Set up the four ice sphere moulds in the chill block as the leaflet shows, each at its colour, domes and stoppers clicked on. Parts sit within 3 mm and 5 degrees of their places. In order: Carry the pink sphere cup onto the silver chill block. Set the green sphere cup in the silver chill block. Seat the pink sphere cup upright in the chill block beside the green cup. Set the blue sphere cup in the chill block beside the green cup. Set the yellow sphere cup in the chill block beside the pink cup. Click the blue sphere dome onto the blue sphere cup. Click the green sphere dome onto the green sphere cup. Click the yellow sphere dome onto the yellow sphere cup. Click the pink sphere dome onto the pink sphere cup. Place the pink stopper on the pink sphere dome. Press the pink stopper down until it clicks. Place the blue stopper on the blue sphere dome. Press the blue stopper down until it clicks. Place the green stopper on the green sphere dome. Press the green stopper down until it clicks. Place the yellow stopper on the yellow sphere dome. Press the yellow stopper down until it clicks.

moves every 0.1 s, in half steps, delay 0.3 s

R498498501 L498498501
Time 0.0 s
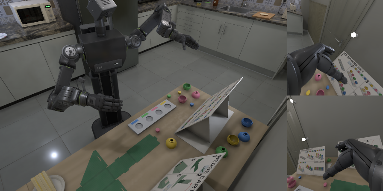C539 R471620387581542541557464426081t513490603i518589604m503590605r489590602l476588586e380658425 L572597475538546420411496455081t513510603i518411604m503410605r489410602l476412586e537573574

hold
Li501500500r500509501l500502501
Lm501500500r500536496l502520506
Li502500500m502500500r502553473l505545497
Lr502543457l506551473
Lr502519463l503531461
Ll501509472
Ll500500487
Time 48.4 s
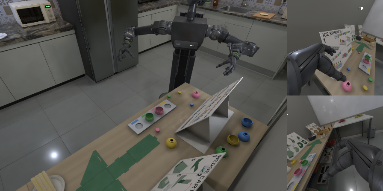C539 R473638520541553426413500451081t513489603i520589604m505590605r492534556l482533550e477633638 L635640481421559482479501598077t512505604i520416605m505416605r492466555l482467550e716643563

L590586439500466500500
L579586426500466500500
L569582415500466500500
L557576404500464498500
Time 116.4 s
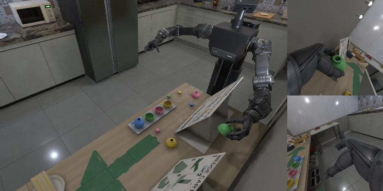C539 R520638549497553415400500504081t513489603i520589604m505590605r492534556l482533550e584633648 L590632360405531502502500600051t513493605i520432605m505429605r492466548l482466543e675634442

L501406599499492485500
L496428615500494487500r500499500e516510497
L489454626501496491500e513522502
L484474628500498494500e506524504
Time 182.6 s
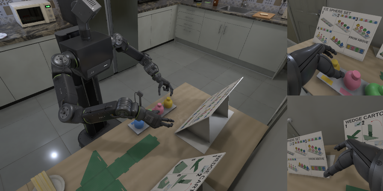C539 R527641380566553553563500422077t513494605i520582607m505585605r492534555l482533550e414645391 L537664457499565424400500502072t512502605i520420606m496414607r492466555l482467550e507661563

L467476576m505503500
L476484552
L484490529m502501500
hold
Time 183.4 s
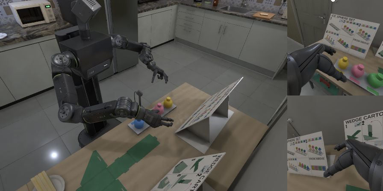C539 R527641381566553553563500422077t513494605i520582607m505585605r492534555l482533550e414645391 L530657475498564424400500502079t512507604i520415606m505415605r492466555l482467550e504648583

hold
hold
hold
hold
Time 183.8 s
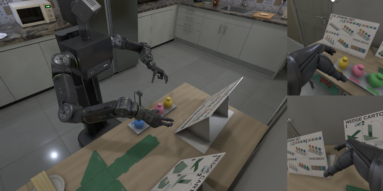C539 R527640381566553553563500422077t513494605i520582607m505585605r492534555l482533550e414645391 L530657475498565424400500502079t512507604i520415606m505415605r492466555l482467550e504648583

hold
hold
hold
hold
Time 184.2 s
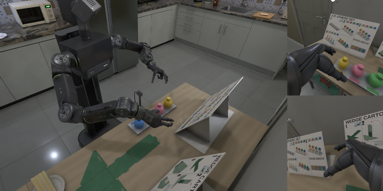C539 R527640381566553553563500422077t513494605i520582607m505585605r492534555l482533550e414645391 L530657475498565424400500502079t512507604i520415606m505415605r492466555l482467550e504648583

done
